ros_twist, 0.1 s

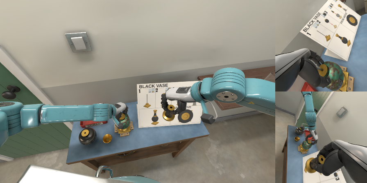R 385 -82 1084, 0 0 -100, 50 86 0, 21, tips 16 28 124, 23 65 125, 6 63 125. L 425 152 889, 0 0 -100, -96 27 0, 50, tips 15 -14 124, 24 -80 125, 7 -79 125. Base. Camera 108 12 1494, 65 10 -76, 15 -99 0

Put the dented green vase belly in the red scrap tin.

right_twist: {linear: {x: 0.000, y: 0.000, z: 0.000}, angular: {x: 0.00, y: 0.00, z: 0.00}}
right_gripper: {position: 0.006}
right_thumb: {thumb_x: 0.000, thumb_y: 0.000, thumb_z: 0.000}
right_index: {index_x: 0.000, index_y: 0.000, index_z: 0.000}
right_middle: {middle_x: 0.000, middle_y: 0.000, middle_z: 0.000}
left_twist: {linear: {x: 0.003, y: -0.006, z: 0.001}, angular: {x: 0.00, y: 0.00, z: 0.00}}
left_gripper: {position: 0.042}
left_thumb: {thumb_x: -0.005, thumb_y: -0.012, thumb_z: 0.000}
left_index: {index_x: 0.000, index_y: 0.024, index_z: 0.000}
left_middle: {middle_x: 0.000, middle_y: 0.022, middle_z: 0.003}
cmd_vel: {linear: {x: 0.000, y: 0.000}, angular: {z: 0.00}}
